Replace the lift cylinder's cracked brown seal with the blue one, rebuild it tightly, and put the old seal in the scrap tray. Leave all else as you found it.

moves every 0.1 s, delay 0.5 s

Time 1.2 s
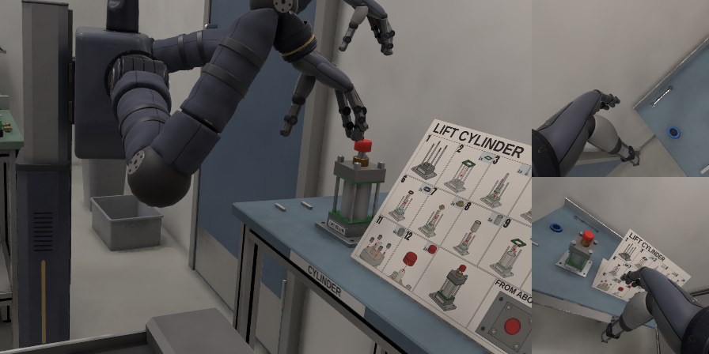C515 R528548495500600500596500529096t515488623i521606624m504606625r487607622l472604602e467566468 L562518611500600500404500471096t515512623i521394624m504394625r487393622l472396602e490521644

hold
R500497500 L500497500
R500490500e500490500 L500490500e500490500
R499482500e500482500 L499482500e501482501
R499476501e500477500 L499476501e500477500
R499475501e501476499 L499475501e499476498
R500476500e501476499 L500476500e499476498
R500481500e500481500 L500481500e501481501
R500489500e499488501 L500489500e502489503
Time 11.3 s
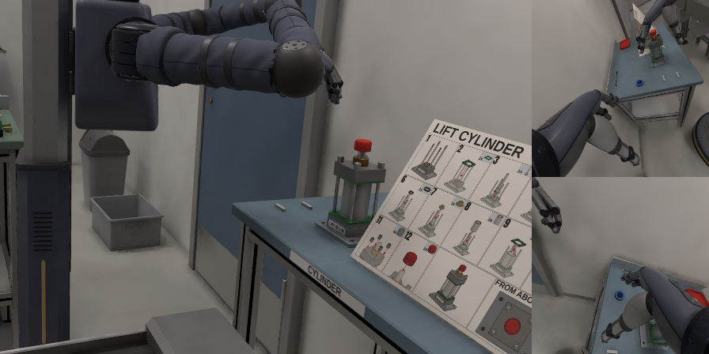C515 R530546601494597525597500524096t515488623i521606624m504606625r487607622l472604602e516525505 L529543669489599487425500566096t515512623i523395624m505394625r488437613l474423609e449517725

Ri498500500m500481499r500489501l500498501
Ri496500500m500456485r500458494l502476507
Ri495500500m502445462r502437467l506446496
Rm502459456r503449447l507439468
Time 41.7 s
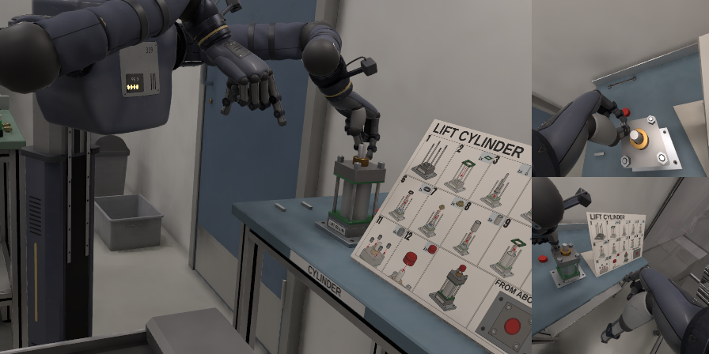C515 R499547512514597522585500447072t515488623i515606624m506544574r490540566l479539560e421525456 L558568554514598484426500433000t519464624i520445625m506455563r490458556l478459551e534516624

L500495502500544500500t500503500i501498500
L500496501499550501500t499503500i500497500
L501498501499551501500t498504500i499495500m500501503r500501502l500501501e497505551
L501499500499551500500t497502500i497494499m500501506r500501506l500501503
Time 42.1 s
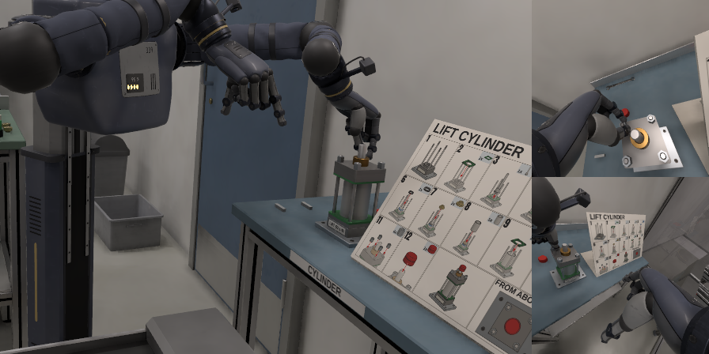C515 R499547512514597522585500447072t515488623i515606624m506544574r490540566l479539560e421525456 L559568553513598484421500438000t519465624i519444626m506455563r490457556l478459551e534516625

L500499499499550499500t497501500i497496500r500501506l501503504
L500499499499548499500i497498500m500500506r500500503l501501505e495504526
L501499499498544500500i498500500m500500506r500500502
L501499499498540500500t499500500m500500502r500500502l500500503
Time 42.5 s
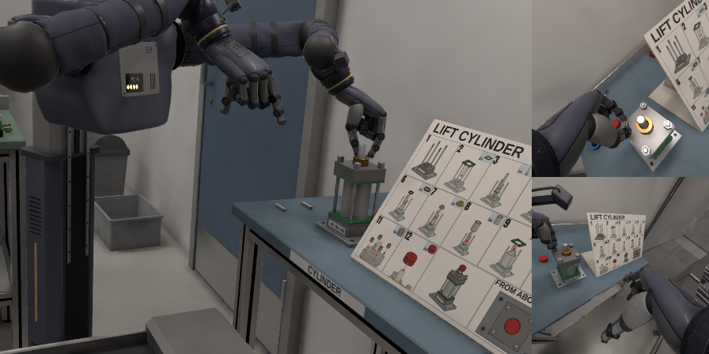C515 R499546513514597522585500447072t515488623i515606624m506544574r490540566l479539560e421525456 L558567554498598480400499506007t519469624i520440626m506455563r490458556l478459551e534516647

L501501499498539500500m500500502
L501502498499539500500m500500502r500500502l500500502
L501502498499533500500m500500502r500500502e505524485
L500501499498518500500r500500502
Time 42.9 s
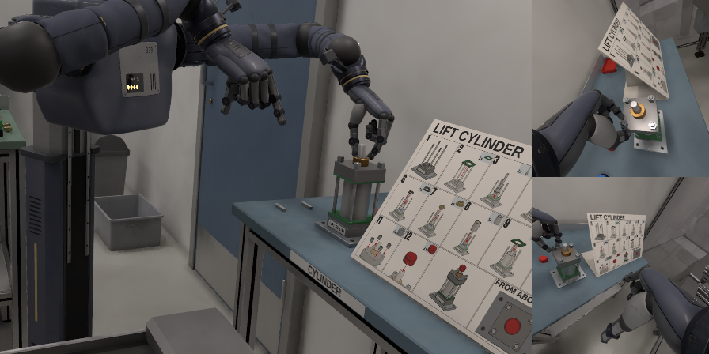C515 R499546513514597522585500447072t515488623i515606624m506544574r490540566l479539560e421525456 L558567554485598486428499569009t516470624i516435625m506456571r490459562l479461557e532518657

hold
L500498501500501499500
hold
hold
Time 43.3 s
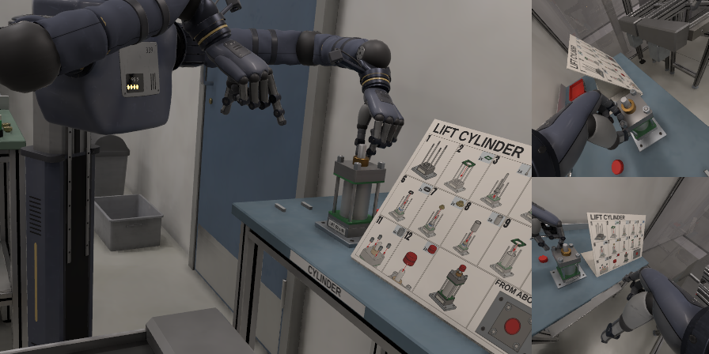C515 R499546513514597522585500447072t515488623i515606624m506544574r490540566l479539560e421525456 L558568554480598495474499597009t515470624i516436625m506457574r490459565l478461559e533526653

Lt500496500i500504500
hold
Lt500496500i500504500
L499500500t500496500i499500500
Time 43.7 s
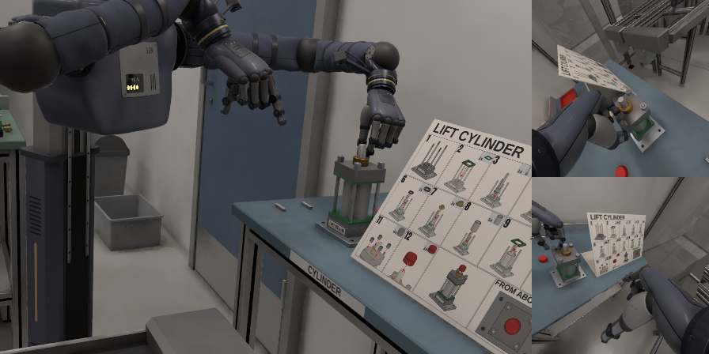C515 R499546513514597522585500447072t515488623i515606624m506544574r490540566l479539560e421525456 L558568554480598496479500598009t515470624i516436625m506456574r490460566l478461559e534527652

Lt500496500
Lt499500500i500502500
Lt500496498i501507498m500500499
Lt500493497i501509497m500500497r500500497l501500497
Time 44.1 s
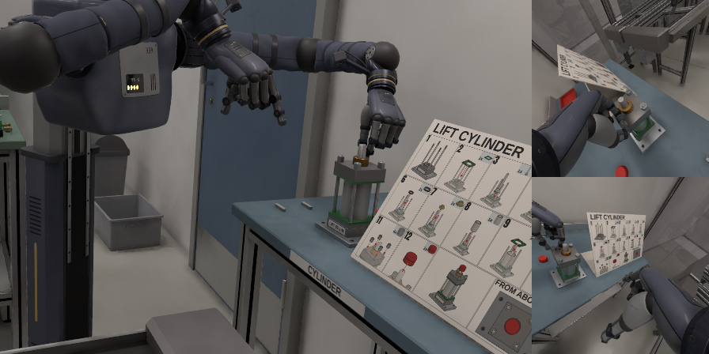C515 R499546513514597522585500447072t515488623i515606624m506544574r490540566l479539560e421525456 L558568554480598496479500598005t515467624i516438626m506456574r490460566l478461559e534527652

L500500500500493500500
L501500501500478500500i501507498m500500497r500500497
L501500503500465500500m500500497r500500497l501500498
L499500503500461500500t501492498i501507498m500500497l501500498
L499500501500460500500t501491497i501509497m500500497r500500497l500500498e499492503
L499500501500459500500t502490497i502512496m500500497r500500497l500500498
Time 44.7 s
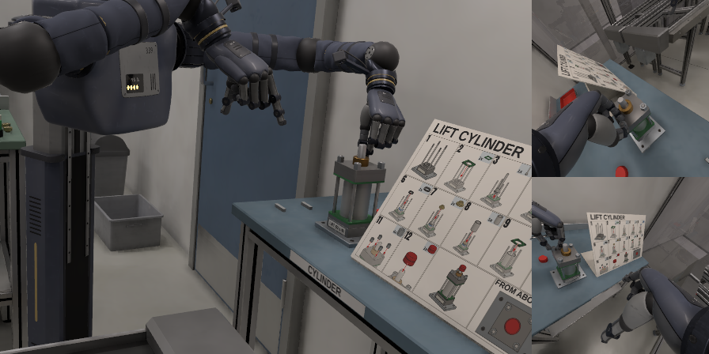C515 R499546512514597522585500447072t515488623i515606624m506544574r490540566l479539560e421525456 L558568553480598496478500598002t515465624i516440625m506456572r490459564l479461558e533527653

L499500501500456500500t502489497i502513496m500500497l500500498
L499500501500453500500t503487496i503515495m500500497r500499497l500499498
L499500501500449500500t503486495i503516494m500500497
L499500500500444500500t502485495l500499499e505494449
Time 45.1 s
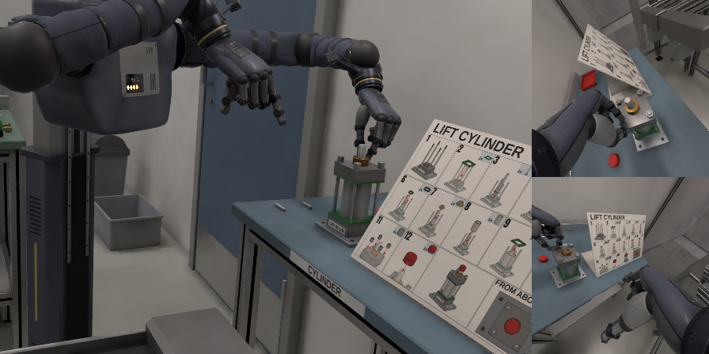C515 R499546513514597522585500447072t515488623i515606624m506544574r490540566l479539560e421525456 L558568554484598487434500575001t515464623i516440625m507456569r490460561l479461555e532523658

L499500499500442500500m500499498r500499499l500499499
L498500499501443501500i501514495e497488441
L499500500501459501500t503484494r499499499l500499499e495483458
L500499501501482500500
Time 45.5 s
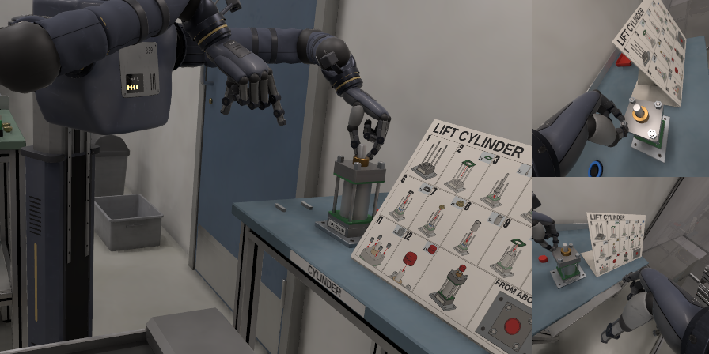C515 R499546513514597522585500447072t515488623i515606624m506544574r490540566l479539560e421525456 L558568554495598480403500526000t515464624i516441625m507456566r490460558l479460553e534522652

hold
Lt504486495i502512495r500499500
Li502512496
L500499501500508500500t501493498i501505498
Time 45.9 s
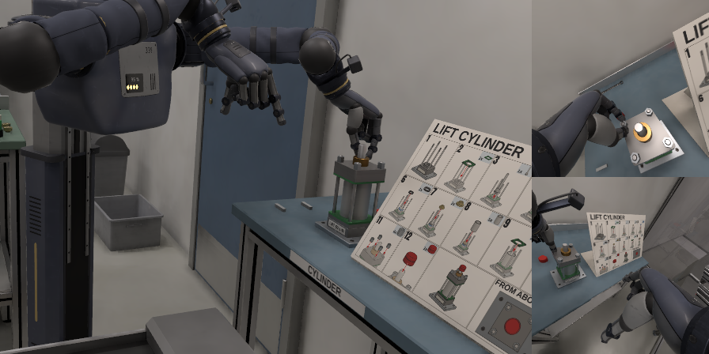C515 R499546512514597522585500447072t515488623i515606624m506544574r490540566l479539560e421525456 L558568554511598482416499446001t514464624i517442625m507455563r490458557l478459551e535519629

L501498501500520500500t499500500i500499500r500501500
L502497501500533500500t499502500i500498500e502495533
L502496501500543500500t499503500i499497500
L501496501500549501500
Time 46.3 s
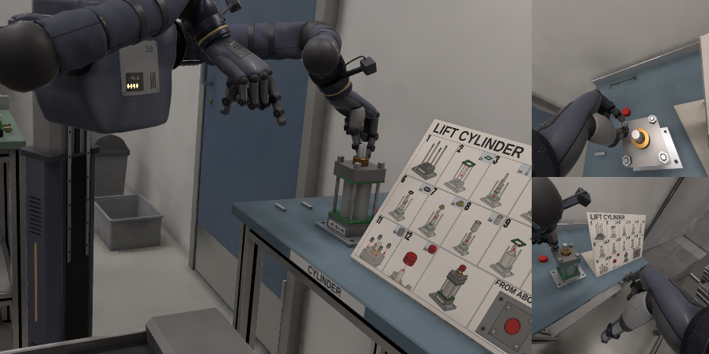C515 R499547513514597522585500447072t515488623i515606624m506544574r490540566l479539560e421525456 L558568554514598484426500433001t515465624i516442625m507455563r490458556l478458551e534516624

L501498501499551501500e497505550
L501500500499550500500t500501500i500499500m500501503r500501502l500501502
L500500499499549500500i500499500m500500504r500501504l500501503e494504535
L500500499499546500500t500501500i500499500m500501508l501503504
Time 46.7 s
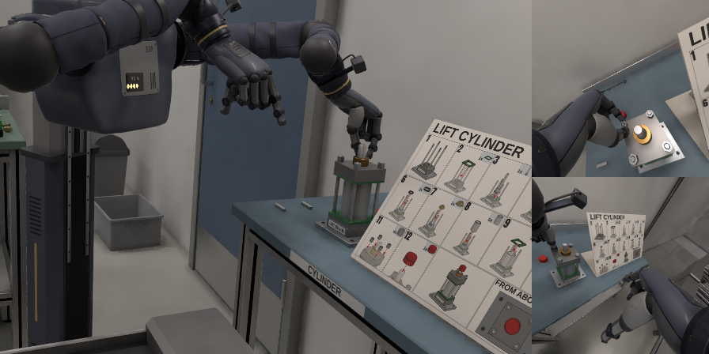C515 R499547512514597522585500447072t515488623i515606624m506544574r490540566l479539560e421525456 L558568554509598482410500456005t515467624i516440625m507455563r490458556l478458551e535515632

L501500498499542500500t500501500i500499500r500501506l501501505
L502501498499540500500m499499504
L501502498499539500500m499500502r500500504l500500503
L501502498499538501500m500500502r500500502
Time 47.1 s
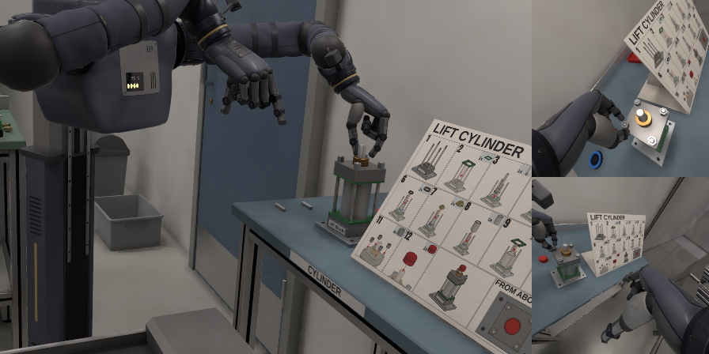C515 R499546513514597522585500447072t515488623i515606624m506544574r490540566l479539560e421525456 L558567554492598482407499536007t515469624i515438625m507456564r490459557l478459552e532517654

Re500499500 L500502499499531501500m500500502r500500502l500500502e504523485
L500501499499517500500m500500502
hold
hold
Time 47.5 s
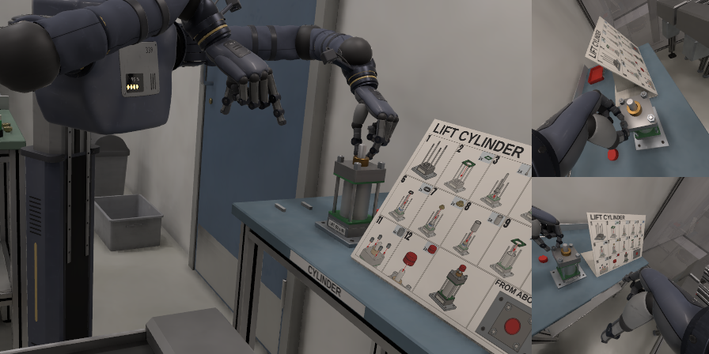C515 R499546513514597522585500447072t515488623i515606624m506544574r490540566l479539560e421525456 L558567554484598489440499580009t515470624i515436625m507456571r490460563l478461557e532520657

Lm500500501
Lt500496500i500504500
L500500500
Lt500496500i500504500
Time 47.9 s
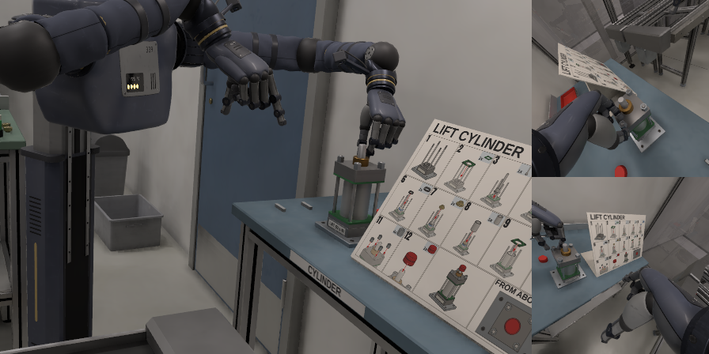C515 R499547512514597522585500447072t515488623i515606624m506544574r490540566l479539560e421525456 L559568554480598496479500598009t515470624i516436625m506456573r490460566l478461559e534528652

Lt500496500i500504500
Li500499500
Lt500499499i500502499
Lt501493498i501509497m500500498r500499499l501500499
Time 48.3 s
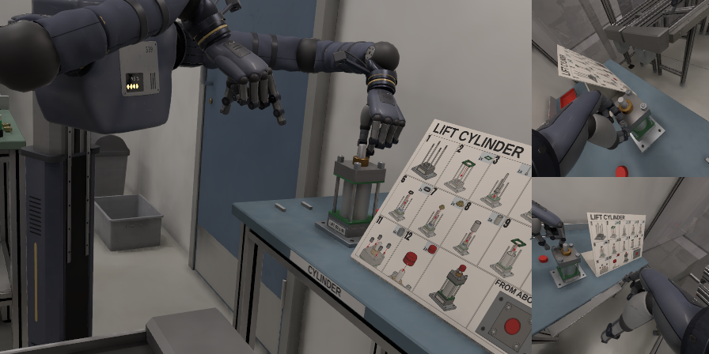C515 R499546513514597522585500447072t515488623i515606624m506544574r490540566l479539560e421525456 L558568554480598496479500598006t515468624i516438625m506456574r490460566l478461559e534528652

Lt502487496i503515495m500500497r500500497l501500497
L500500500500492500500t502484495i503517494m500500497
L499500501500476500500m500500497r500500497
L499499502500465500500t502484494m500500497r500500497l501500498
L499499502500461500500m500500497l501499498
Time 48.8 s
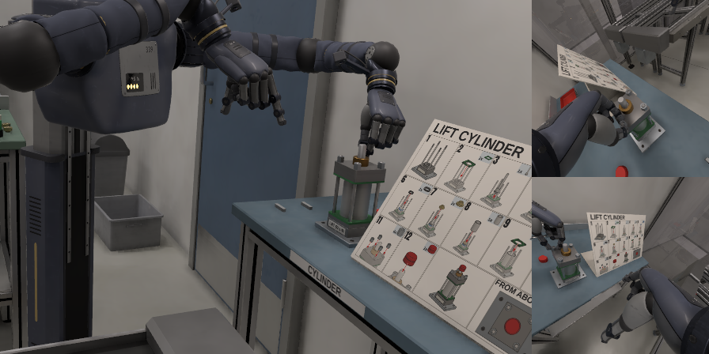C515 R499546513514597522585500447072t515488623i515606624m506544574r490540566l479539560e421525456 L558568554480598496479500598003t515465624i515440625m506456574r490460566l478461559e534528652

L499500502500460500500m500500497r500500497l500500498
L499500502500459500500m500500497l500500498
L499500501500455500500m500500497r500499497l500500498
L499500501500452500500
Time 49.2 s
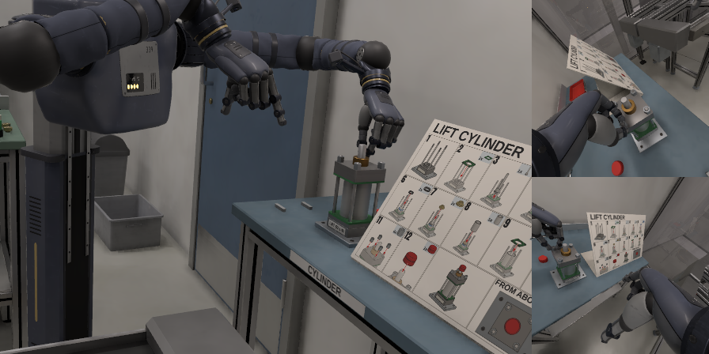C515 R499546513514597522585500447072t515488623i515606624m506544574r490540566l479539560e421525456 L558568554482598490451500587000t514464624i516441625m506456570r490460562l479460556e532525657

L499499501500448500500m500500497r500499498l500499498
L499500500501444500500
L499500500501442500500e501494441
L498500500501444500500m500499499r499499499l500499499e496484442
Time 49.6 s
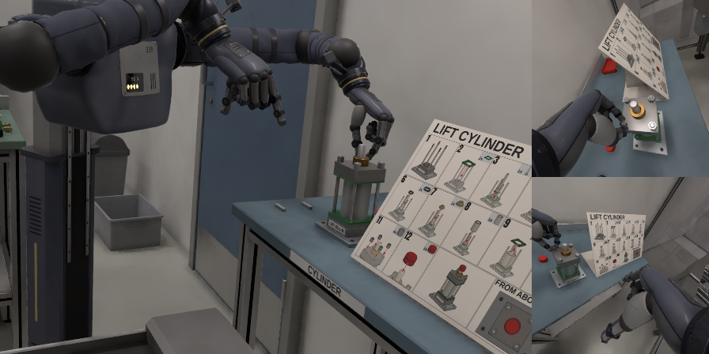C515 R499546512514597522585500447072t515488623i515606624m506544574r490540566l479539560e421525456 L558568554489598482413500549000t515463624i516441625m506456567r490460559l479460554e532522657

L499499501501462500500e495484462
L500499501501484500500
Lt503484494r500498499
hold
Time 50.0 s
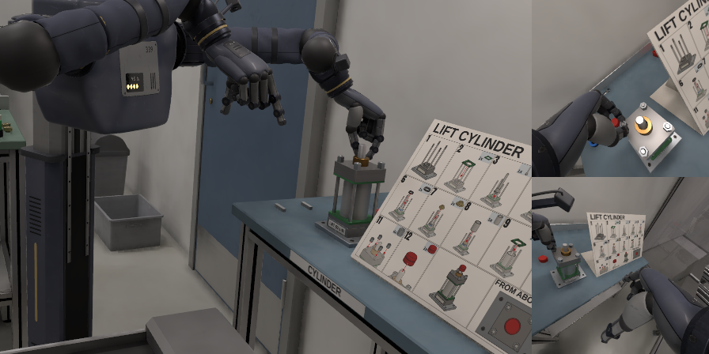C515 R499546513514597522585500447072t515488623i515606624m506544574r490540566l479539560e421525456 L558568554506598480404500472001t515464624i516442625m506456564r490459557l478459552e535521641

L500499501500501500500t503486495i502512495
L500499501500510500500t501494498i501505498r500501500
L501498502500522500500t499500500i500499500
L501496502499534500500t499502500i499498500e502494536
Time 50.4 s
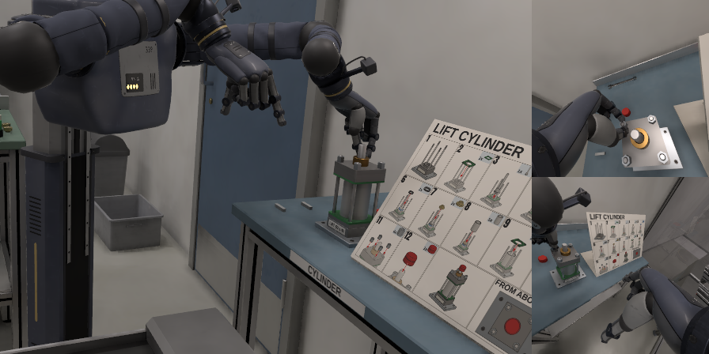C515 R499547512514597522585500447072t515488623i515606624m506544574r490540566l479539560e421525456 L558568554514598485426500433001t515465624i516442625m507455563r490458556l478458551e534516624

L501495501499544500500t499503500i499497500e501496546
L501497501500549501500e499501550
L501499500500550501500
L501499500499550500500t500501500i500498500m500500503r500501504l500501501
